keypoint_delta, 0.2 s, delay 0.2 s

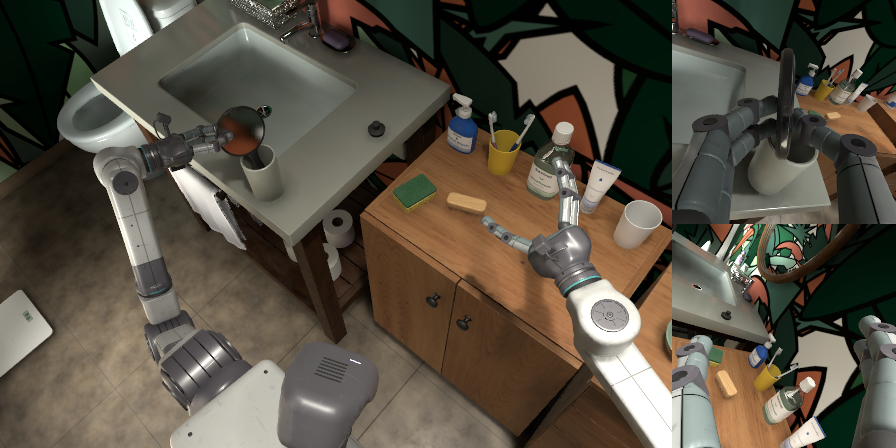R 226 723 499, -28 1 96, 71 -67 21, 126, tips 0 -76 145, 12 74 147, -12 74 147. L -340 814 777, 83 24 51, 56 -35 -75, 6, tips 0 12 145, 12 -11 146, -12 -11 146. Camera 1092, -10 83 54, 99 12 0

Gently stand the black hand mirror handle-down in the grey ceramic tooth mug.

R500500500500500500500500500t500500500i500500500m500500500 L500505499497502505504497496t500483492i500516492m500515493
